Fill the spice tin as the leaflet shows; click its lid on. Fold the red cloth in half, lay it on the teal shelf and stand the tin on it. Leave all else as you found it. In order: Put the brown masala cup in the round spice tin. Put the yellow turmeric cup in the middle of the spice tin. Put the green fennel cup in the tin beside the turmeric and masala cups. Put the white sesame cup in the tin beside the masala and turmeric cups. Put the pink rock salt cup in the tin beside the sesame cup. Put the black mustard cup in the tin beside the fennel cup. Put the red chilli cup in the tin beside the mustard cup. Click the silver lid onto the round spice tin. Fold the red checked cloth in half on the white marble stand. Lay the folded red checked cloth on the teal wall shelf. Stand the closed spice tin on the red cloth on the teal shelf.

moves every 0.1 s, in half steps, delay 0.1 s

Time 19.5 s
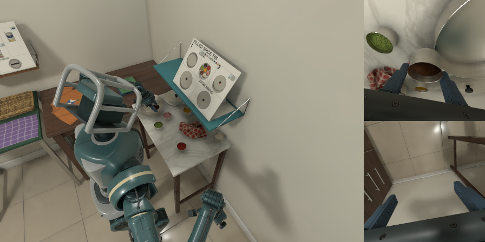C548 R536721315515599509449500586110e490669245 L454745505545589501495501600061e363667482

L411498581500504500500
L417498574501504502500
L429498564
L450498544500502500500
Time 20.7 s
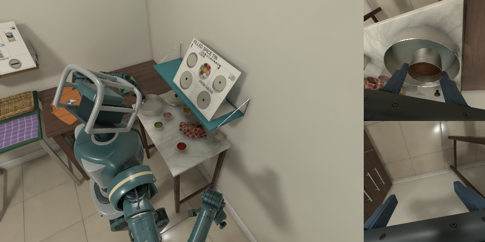C548 R536721315515599509449500586110e490669245 L429746528545589500499500600061e357665478

L500552500
L500552500
L498544501
L498532501
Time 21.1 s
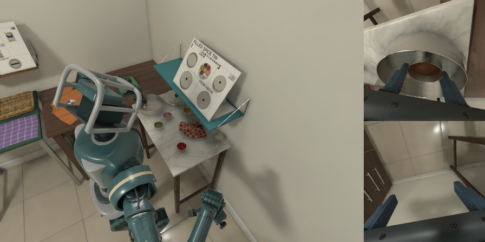C548 R536721315515599509449500586110e490669245 L430756528545589500499501600061e361668481

L494522500
L494514500
hold
L496506499501502502510
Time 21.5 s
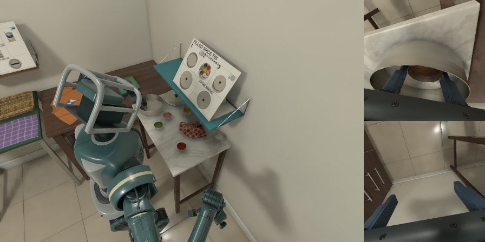C548 R536721315515599509449500586110e490669245 L430761528546589500499501600061e362669482

L496506499501502502506
hold
hold
L500496500
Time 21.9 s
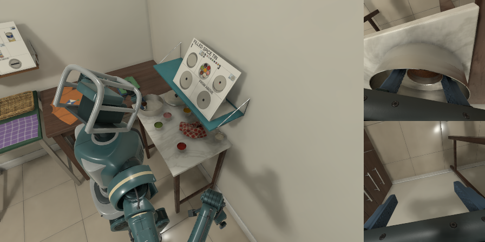C548 R536721315515599509449500586110e490669245 L429762528545589499500501600067e362669482

L501488502
L501474502
L502452499
L508436497499498498515
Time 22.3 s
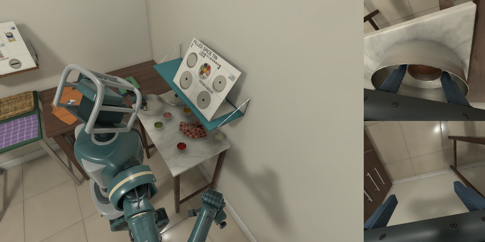C548 R536721315515599509449500586110e490669245 L429759528545589500500500600067e361668482

L539450491501492496500
L575474485502488493500
L601496481501484491500
L611506480503480489500
